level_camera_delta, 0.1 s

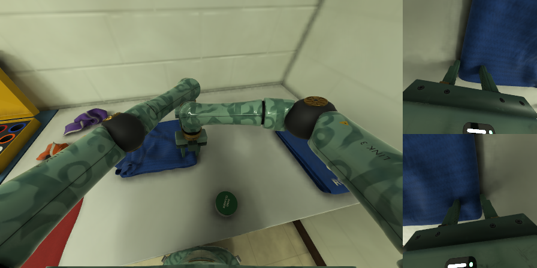R -46 476 310, -9 100 -2, 97 9 20, 46. L -74 476 485, -12 99 10, -97 -10 -21, 46. Base. Head 0 49. Camera 1301, 0 75 66, 100 0 0

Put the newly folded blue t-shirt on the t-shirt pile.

R500504500500500500500 L499505501500500500500 B500500500 E500500
